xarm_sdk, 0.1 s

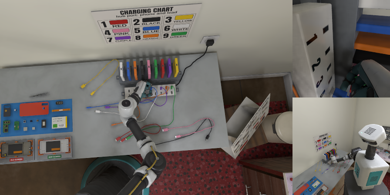R 240 -703 872, -51 -62 -59, 77 -63 -1, 4, tips 17 33 106, 18 60 109, 7 45 63, -10 43 56, -22 41 51. Base. Camera 82 -497 2091, 12 -12 -99, -74 -67 -1
arm.set_servo_cartesian([240.0, -703.0, 871.6, -179.1, 53.6, 51.5])
arm.set_gripper_position(35)
arm.move_thumb(17.3, 33.1, 106.2)
arm.move_index(18.0, 59.5, 108.7)
arm.move_middle(6.5, 44.6, 63.2)
arm.move_ring(-9.8, 43.2, 56.1)
arm.move_little(-21.9, 41.4, 51.3)
base.move(0.0, 0.0, 0.0)

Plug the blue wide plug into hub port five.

arm.set_servo_cartesian([239.4, -701.9, 867.4, -179.1, 53.7, 47.5])
arm.set_gripper_position(0)
arm.move_thumb(20.3, 56.2, 92.0)
arm.move_index(23.5, 36.8, 92.7)
arm.move_ring(-9.9, 43.4, 55.8)
arm.move_little(-20.8, 41.6, 52.2)
